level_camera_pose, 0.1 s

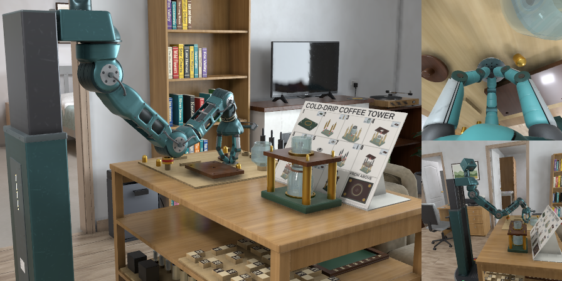R 71 411 1904, 0 100 0, -43 0 -90, 8, tips 0 -13 152, 11 6 152, -10 6 152. Base. Camera 1273, 0 18 98, 100 1 0
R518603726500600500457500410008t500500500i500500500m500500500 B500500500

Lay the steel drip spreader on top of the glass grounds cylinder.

R518593726500600500457500410000t500515492i481488487m519488487
